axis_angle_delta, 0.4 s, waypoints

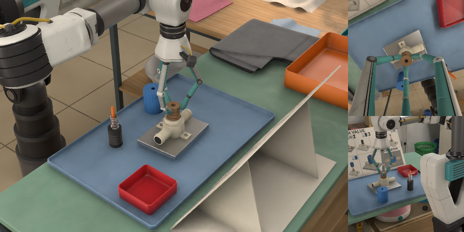R 507 32 101, 0 0 -100, -83 -55 0, 29, tips 0 -20 199, 18 11 199, -19 11 199. Camera 1081 -842 843, -44 67 -59, 84 54 -1

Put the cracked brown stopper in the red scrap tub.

position: 1.2 -3.9 4.4; rotation: -0.73 0.63 0.25 0.1; gripper: 1.5; thumb: 0.0 1.3 -0.4; index: -1.7 -1.0 -0.6; middle: 1.7 -1.0 -0.6
